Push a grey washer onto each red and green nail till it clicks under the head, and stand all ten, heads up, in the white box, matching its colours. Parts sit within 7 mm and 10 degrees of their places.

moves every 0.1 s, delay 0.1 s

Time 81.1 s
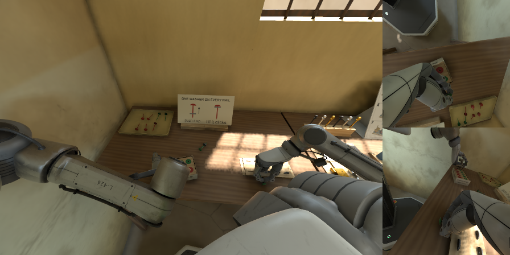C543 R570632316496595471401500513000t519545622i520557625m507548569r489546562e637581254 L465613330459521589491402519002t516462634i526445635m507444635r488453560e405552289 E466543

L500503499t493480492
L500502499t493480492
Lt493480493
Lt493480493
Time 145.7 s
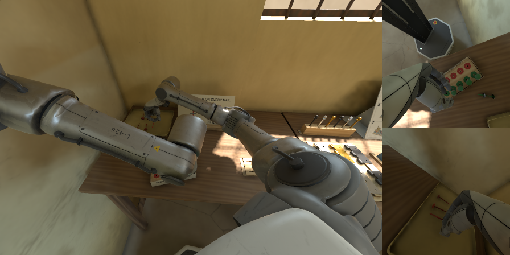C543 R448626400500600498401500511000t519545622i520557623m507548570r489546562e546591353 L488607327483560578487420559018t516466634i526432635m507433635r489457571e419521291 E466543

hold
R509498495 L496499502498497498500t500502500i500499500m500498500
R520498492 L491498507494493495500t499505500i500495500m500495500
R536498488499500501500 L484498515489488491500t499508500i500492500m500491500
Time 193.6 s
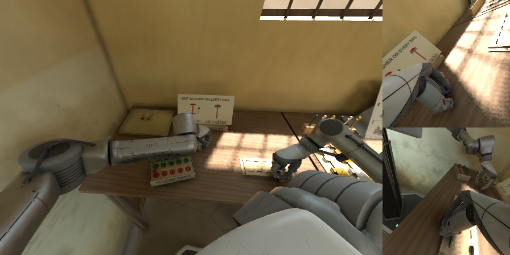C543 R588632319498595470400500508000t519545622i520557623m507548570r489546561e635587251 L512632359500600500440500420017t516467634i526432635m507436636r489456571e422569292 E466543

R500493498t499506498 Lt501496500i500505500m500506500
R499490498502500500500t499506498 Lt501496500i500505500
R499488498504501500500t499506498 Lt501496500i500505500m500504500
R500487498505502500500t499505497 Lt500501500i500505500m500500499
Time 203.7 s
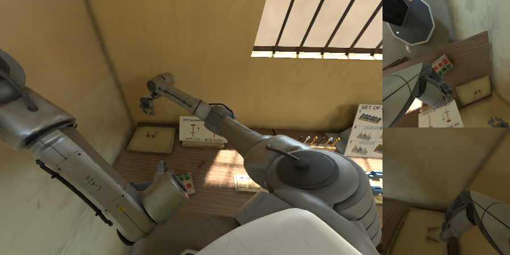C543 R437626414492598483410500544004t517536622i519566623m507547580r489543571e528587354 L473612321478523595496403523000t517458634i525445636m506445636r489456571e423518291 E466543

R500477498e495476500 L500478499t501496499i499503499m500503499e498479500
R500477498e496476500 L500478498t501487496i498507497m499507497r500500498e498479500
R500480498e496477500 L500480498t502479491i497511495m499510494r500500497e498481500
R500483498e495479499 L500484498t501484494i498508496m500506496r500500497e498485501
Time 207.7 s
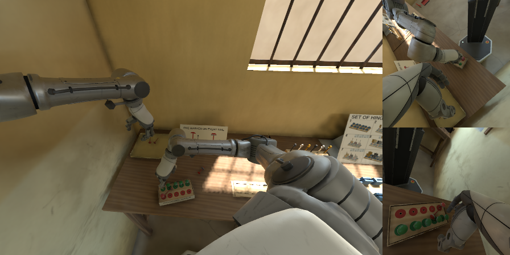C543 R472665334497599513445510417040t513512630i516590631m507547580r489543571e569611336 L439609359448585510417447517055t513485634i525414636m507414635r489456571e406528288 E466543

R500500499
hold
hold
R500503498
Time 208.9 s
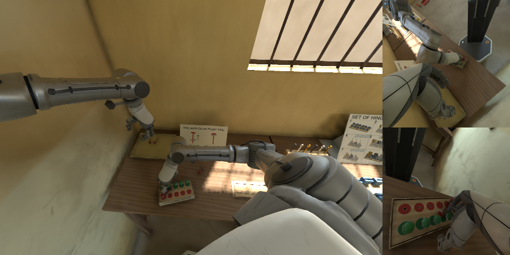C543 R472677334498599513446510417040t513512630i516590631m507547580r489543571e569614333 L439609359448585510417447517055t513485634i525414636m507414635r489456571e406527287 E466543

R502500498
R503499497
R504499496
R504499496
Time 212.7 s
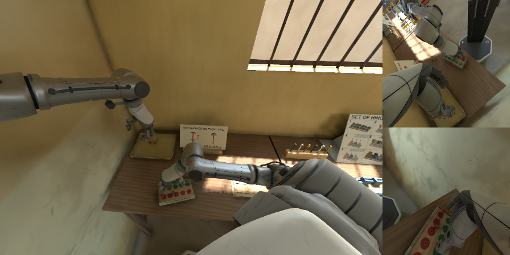C543 R477666323500600500404500472074t510497634i521606636m505569624r489543571e584624313 L439609359448585510417447517055t513485634i525414636m507414635r489456571e406528288 E466543

Ri502503499m501521501
hold
hold
Rt501506501i500501500m500494500
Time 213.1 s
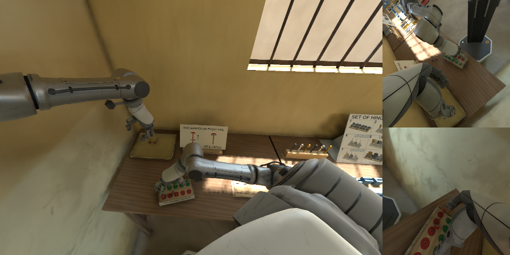C543 R477666323500600500404500472102t509490633i525608636m506609635r489543571e584624313 L439609359448585510417447517055t513485634i525414636m507414635r489456571e406528288 E466543

Rt501509501i500497500m500490500
Rt502511501i500493500m500488500
Rt502511500i500490499m500489500
Rt502511500i500491499m500489500
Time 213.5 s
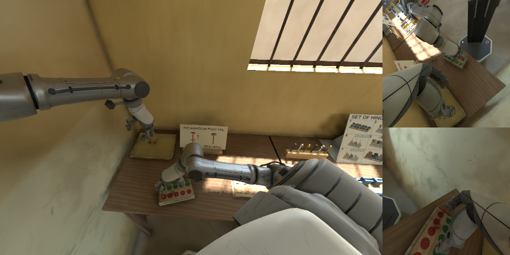C543 R477666323500600500404500472089t510499634i525606636m506603635r489543571e584624313 L439609359448585510417447517055t513485634i525414636m507414635r489456571e406528288 E466543

Rt502510500i500491500m500489500
Rt502510500i500490500m500489500
Rt502511500i500489500m501489500
Rt502510500i500489500m501489500
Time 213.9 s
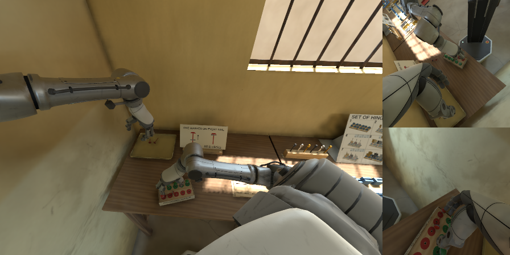C543 R477666323500600500404500472064t512511634i525594636m506589635r489543571e584624313 L439609359448585510417447517055t513485634i525414636m507414635r489456571e406528288 E466543

Rt502509500i500489500m500489500
Rt501509500i500489500m500490500
Rt501509500i500489500m500495500
Rt500502500i500495500m500497500
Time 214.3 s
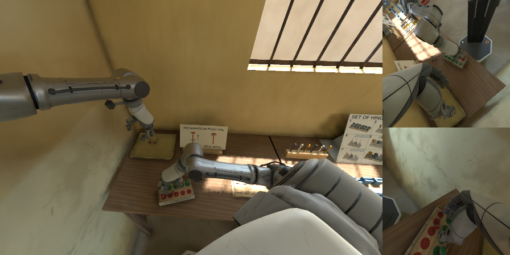C543 R477666323500600500404500472038t514523634i525580635m507575635r489543571e584624313 L439609359448585510417447517055t513485634i525414636m507414635r489456571e406528288 E466543

Rt500503500i500496500
Rt500501500m500498500
Rt500506499i500497499m500496499r500500498
Rt500501500i500499500m500499500r500500501
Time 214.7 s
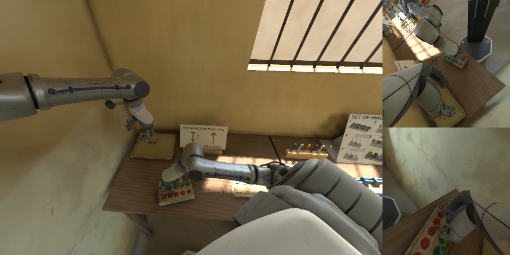C543 R477666323500600500404500472028t515528634i525573635m507572635r489543571e584624313 L439609359448585510417447517055t513485634i525414636m507414635r489456571e406528288 E466543

Rm500501500r500500501
Rt500499501r500500501
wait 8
R500499499
hold
hold
R500500499501500500500
hold
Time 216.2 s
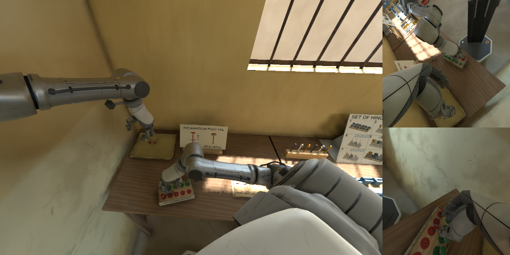C543 R477666323500600500404500472026t515529635i525572635m507572635r489543571e584624313 L439609359448585510417447517055t513485634i525414636m507414635r489456571e406528288 E466543

hold
R500500498
R500502498
R500503499
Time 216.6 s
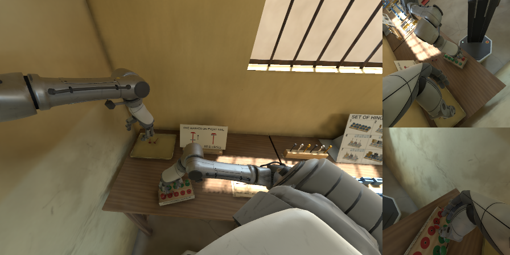C543 R477666323500600500404500472026t515529635i525572635m507572635r489543571e584624313 L439609359448585510417447517055t513485634i525414636m507414635r489456571e406528288 E466543

R500504499
R500505499
R500506498
R500505498
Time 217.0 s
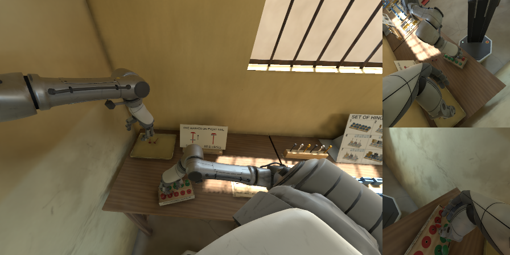C543 R477669324500600500404500472026t515529635i525572635m507572635r489543571e584624312 L439609359448585510417447517055t513485634i525414636m507414635r489456571e406528288 E466543

R500504499
R500504499
hold
R499501498
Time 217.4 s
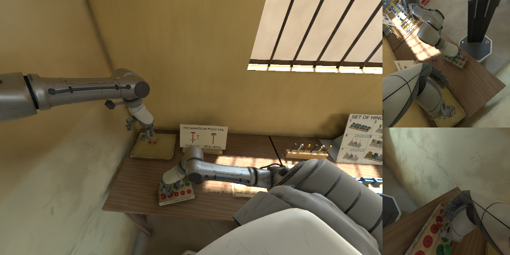C543 R477671324500600500404500472026t515529635i525572635m507572635r489543571e585625311 L439609359448585510417447517055t513485634i525414636m507414635r489456571e406528288 E466543

hold
R500500499
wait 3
R500501499t500503500i500497500m500498500
R500503499500499501500t501505499i500498500m500499500
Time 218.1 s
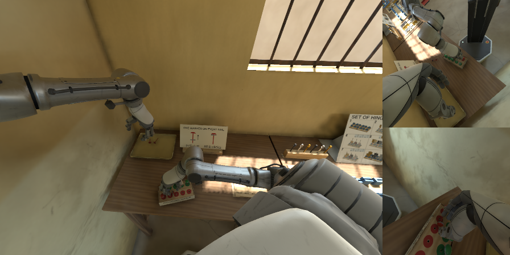C543 R477671324500600500404500472026t515529635i525572635m507572635r489543571e584625311 L439609359448585510417447517055t513485634i525414636m507414635r489456571e406528288 E466543

R500506498t501510498i500496499m500497499r500500498
R501508499500499500500t500501500i500499500m499500500r499500500
R500509499t500498500m500499500r500500501
R500507499r500500501e497503497
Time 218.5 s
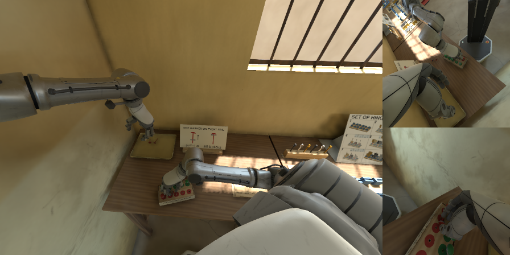C543 R477674324500600500404500471017t516536633i525568635m507570635r489543570e585625311 L439609359448585510417447517055t513485634i525414636m507414635r489456571e406528288 E466543

R500505498
hold
R500501498
hold
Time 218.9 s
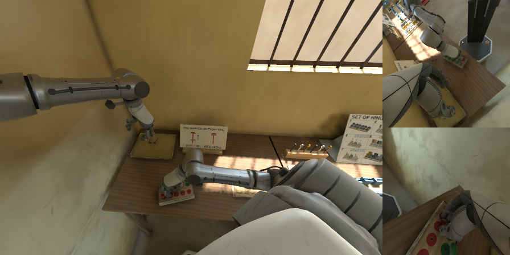C543 R477677324500600500404500471021t516532634i525569635m507570635r489543571e584626309 L439609359448585510417447517055t513485634i525414636m507414635r489456571e406528288 E466543

hold
R499499499
Ri500498500m500499500
Rt501504500i500495500m500496500
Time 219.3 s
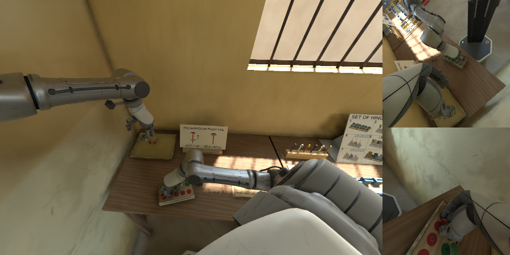C543 R477677324500600500404500471021t516532634i525569635m507570635r489543571e584626309 L439609359448585510417447517055t513485634i525414636m507414635r489456571e406528288 E466543

Ri500495500
Ri500495500m500496501
Rt500503501i500494500m500496501
Ri500494500m500495500
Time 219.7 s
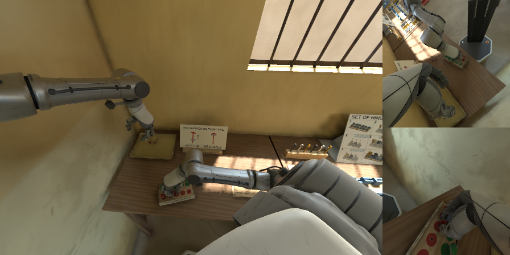C543 R477677324500600500404500471013t516536634i525564636m507566635r489543571e584626309 L439609359448585510417447517055t513485634i525414636m507414635r489456571e406528288 E466543

Rt500503500i500494499m500494499
Rt501505500i500494500m500494500
Rt500502500i500499500m500495500
Rt500501500m500495500
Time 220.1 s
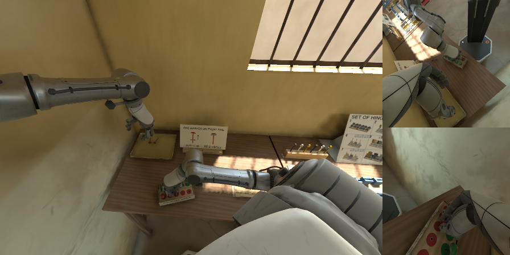C543 R477677324500600500404500471005t516538635i526558636m507560635r489543571e584626309 L439609359448585510417447517055t513485634i525414636m507414635r489456571e406528288 E466543

Rt501507498i499496498m500498498r500500499
Rt502513495i499493497m499497497r500500497
Rt502518494i498491497m499496497
Rt502516495i498492497m499494497r500500497
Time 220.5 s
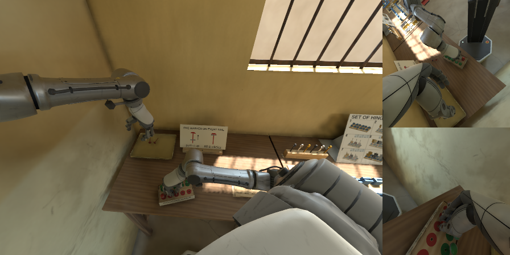C543 R477677324500600500404500471003t516538635i526558636m507558635r489543570e584626309 L439609359448585510417447517055t513485634i525414636m507414635r489456571e406528288 E466543

Rt501515495r500500497
Rt501515495i498491497r500500497
Rt501515495r500500497
Rt501515495r500501497
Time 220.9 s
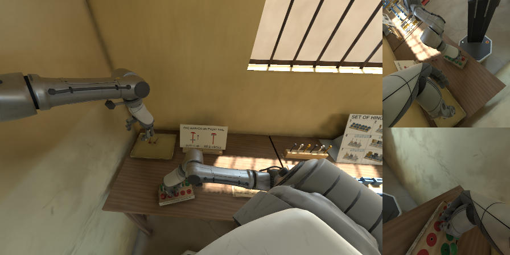C543 R477677324500600500404500471002t517539634i526558636m506558635r489543566e584626309 L439609359448585510417447517055t513485634i525414636m507414635r489456571e406528288 E466543

Rt501515495r500501497
Rt501515495r500501497
Rt501515495
Rt501515495r500501498
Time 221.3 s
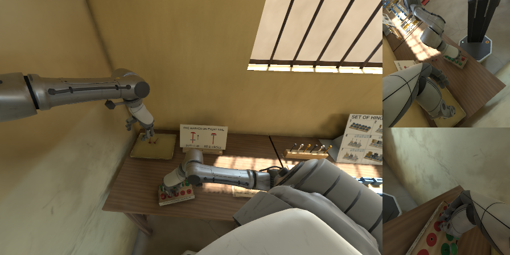C543 R477677324500600500404500471002t517539634i526557636m506558635r489544563e584626309 L439609359448585510417447517055t513485634i525414636m507414635r489456571e406528288 E466543

Rt501515495
Rt501515495r500501499
Rt501515495r500501499
Rt501515495
Rt501515495
Rt501515495
R503497500t501515495
R507494502t501515495
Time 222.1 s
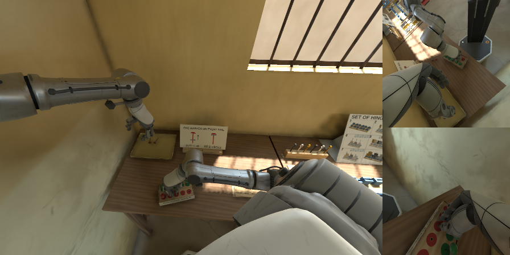C543 R477677324500600500404500471002t517539634i526557636m506558635r489546560e584626309 L439609359448585510417447517055t513485634i525414636m507414635r489456571e406528288 E466543

R510491503t500515495
R511488504t500515495
R507481502t500515495
R503475500501499500500t500515495
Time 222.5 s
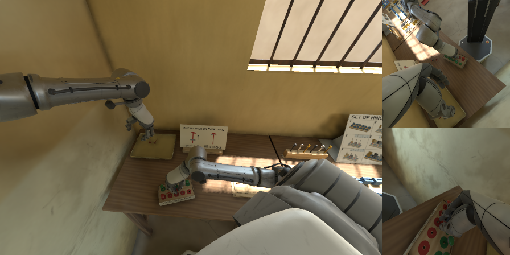C543 R481673325499600500404500471002t517539634i526557636m506558635r489546560e588623310 L439609359448585510417447517055t513485634i525414636m507414635r489456571e406528288 E466543

R499476497505495498500t500515495
R497481496509490496500t500515495
R495486495514484494500t500515495
R494490494517481493500t500515495
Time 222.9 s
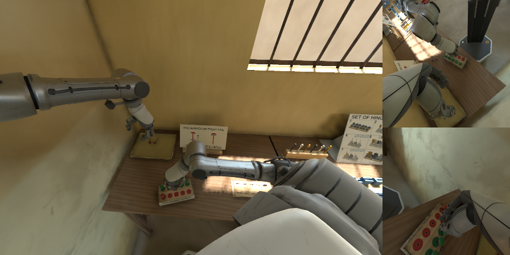C543 R481664325502600507407504464002t517539634i526557636m506558635r489546560e588620316 L439609359448585510417447517055t513485634i525414636m507414635r489456571e406528288 E466543

R494492493519479493500t500515495
R495492493519479493500t500514495e479498516
R496491493520479493500t500514495
R496492493520479493500t500515495
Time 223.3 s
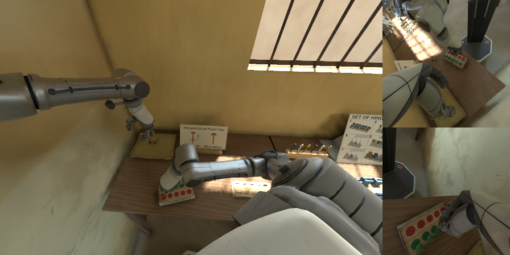C543 R480661324505594535422526442002t517539634i526557636m506558635r489546560e580618323 L439609359448585510417447517055t513485634i525414636m507414635r489456571e406528288 E466543

R496494494519479492500t500514495
R496495494519480492500t500514495
R496496494519480493500t500514495
R497498494519479493500t500514495
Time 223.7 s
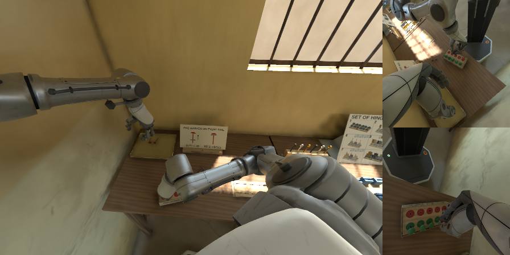C543 R478658324499579561446551433002t517539634i526557636m506558635r489546560e571617329 L439609359447585510417447517055t513485634i525414636m507414635r489456571e406528288 E466543

R497499494519479493500t500514495
R497499495520480493500t500514495
R497500495520480492500t500514495
R497502495519479492500t499514495
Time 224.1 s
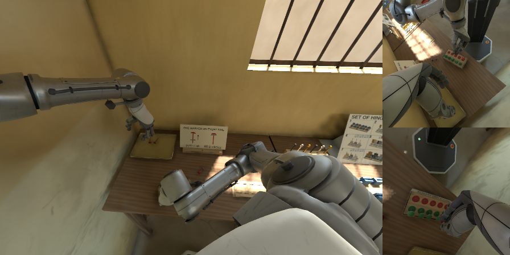C543 R476656323482556581476577441002t517539634i526557636m506558635r489546560e564616333 L439609359447585510417447517055t513485634i525414636m507414635r489456571e406528288 E466543

R497502496519479493500t499514495
R498502497519480493500t499514495
R499502497519480493500t499514495
R498501497518481493500t499514495
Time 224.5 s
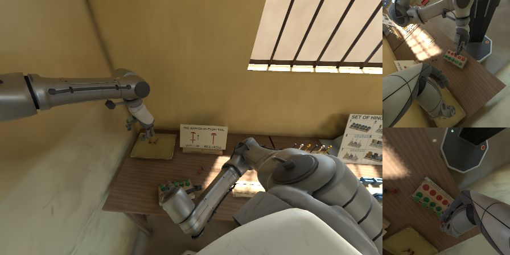C543 R474656322462536585500592462002t517539634i526557636m506558635r489546560e559615335 L439609359448585510417447517055t513485634i525414636m507414635r489456571e407528288 E466543

R498501497514485495500t499514495
R499500498509490496500t499514495
R500500499505495498500t499514495i497491496
Rt499514495
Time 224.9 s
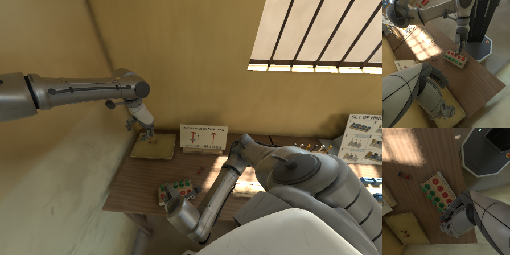C543 R473656321447523582513597481002t517539634i526557636m506558635r489546560e556613338 L439609359448585510417447517055t513485634i525414636m507414635r489456571e407528288 E466543

Rt499514495
Rt499515496i498492497
Rt499515496
R499500498t499515495
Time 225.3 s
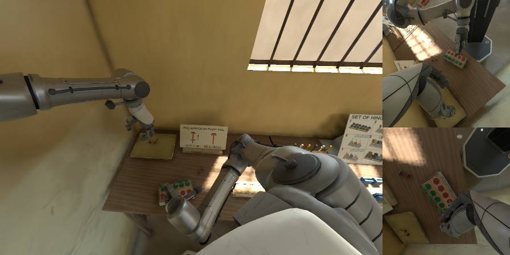C543 R473657321447523581513597481002t517539634i525557636m506558635r489546560e555613338 L439609359448585510417447517055t513485634i525414636m507414635r489456571e406528288 E466543

R499502498t499515495
R500510498t499515495
R500519498t499514495
R500521498t498514495
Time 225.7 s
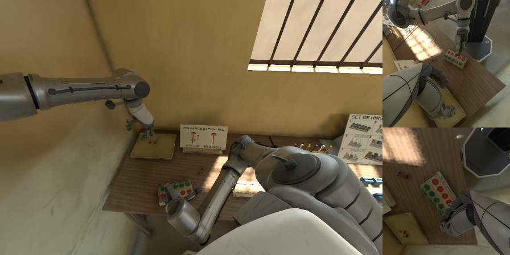C543 R473660321447523582513597481002t517539635i525557636m506558635r489546560e555613337 L439609359448585510417447517055t513485634i525414636m507414635r489456571e407528288 E466543

R500517499t498514495
R500511499t498515495m500495498
R500507498t498515495
R500504498t498515495
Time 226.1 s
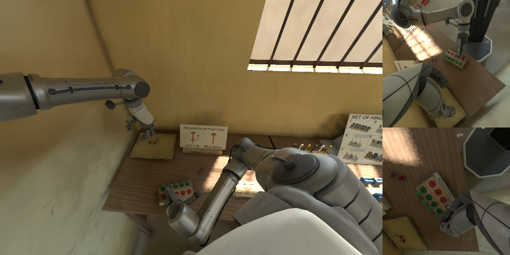C543 R473666321447523582513597481002t517539634i525557636m507558635r489546560e556615336 L439609359448585510417447517055t513485634i525414636m507414635r489456571e406528288 E466543

Rt498514495
R500500499t498514495
Rt498514495
Rt498514495
Rt498514495
Rt498514495
R500500498t498514495
R500502498t498514495
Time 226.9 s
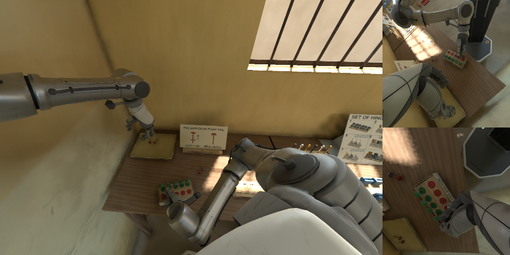C543 R473667321447523582513597481002t517539634i525557636m507558635r489546560e556616335 L439609359448585510417447517055t513485634i525414636m507414635r489456571e406528288 E466543

R500503498t497514495
R500502499t497514495
Rt497514495
Rt497514495
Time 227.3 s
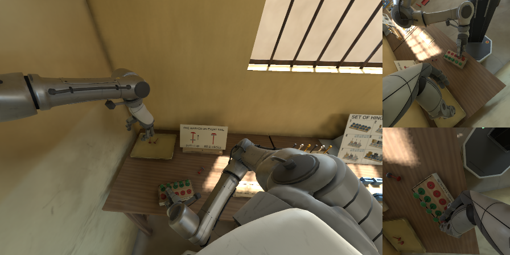C543 R473669321447523582513597481002t517539634i525557636m507558635r489546560e556616335 L439609359448585510417447517055t513485634i525414636m507414635r489456571e406528288 E466543

Rt497514495
Rt497514495
Rt498511497i499493497m500496498
R500499498498500499500t499504499i500498499m500499499
R500499499497500498500t500499500i500501500m500501500
R499498500494500497500
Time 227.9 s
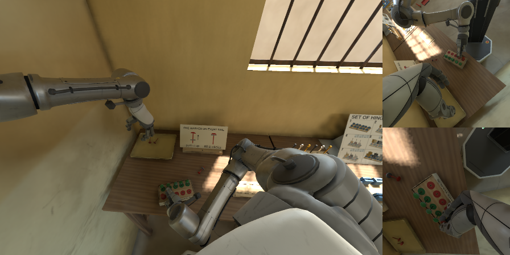C543 R473669321447524581513597480003t516538634i526557636m507558635r489546560e556616335 L439609359448585510417447517055t513485634i525414636m507414635r489456571e406528288 E466543

R499497500492500495500t500499500i499501500m500501500
R499497500490500493500m500501500
R499497500489500493500t500497500i499503500m500503500
R498499501488500492500t499493500i500509500m500507500r500499503
